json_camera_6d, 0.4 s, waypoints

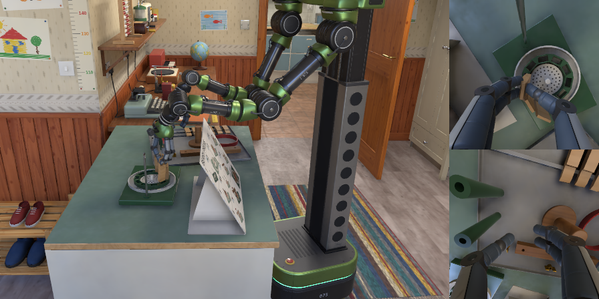R -225 -118 1961, -2 92 39, 85 -19 49, 31, tips 0 -25 145, 12 23 147, -12 24 147. L -240 39 1553, -8 98 19, -82 -17 55, 2, tips 0 9 144, 12 -10 147, -12 -10 147. Base. Camera 790, 2 -92 -39
{"right": {"position": [-0.225, -0.118, 1.961], "rotation": [-0.530, -0.345, 0.775, 0.848, -0.191, 0.495], "gripper": 0.031, "thumb": [0.000, -0.025, 0.145], "index": [0.012, 0.023, 0.147], "middle": [-0.012, 0.024, 0.147]}, "left": {"position": [-0.240, 0.039, 1.553], "rotation": [-0.571, 0.113, -0.813, -0.817, -0.170, 0.551], "gripper": 0.002, "thumb": [0.000, 0.009, 0.144], "index": [0.012, -0.010, 0.147], "middle": [-0.012, -0.010, 0.147]}, "base": [0.000, 0.000, 0.000]}

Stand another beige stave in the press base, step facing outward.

{"right": {"position": [-0.225, -0.118, 1.961], "rotation": [-0.530, -0.345, 0.775, 0.848, -0.191, 0.495], "gripper": 0.031, "thumb": [0.000, -0.024, 0.145], "index": [0.012, 0.023, 0.147], "middle": [-0.012, 0.024, 0.146]}, "left": {"position": [-0.242, 0.039, 1.555], "rotation": [-0.567, 0.113, -0.816, -0.823, -0.103, 0.558], "gripper": 0.000, "thumb": [0.000, -0.013, 0.132], "index": [0.012, 0.014, 0.134], "middle": [-0.012, 0.012, 0.135]}, "base": [0.000, 0.000, 0.000]}
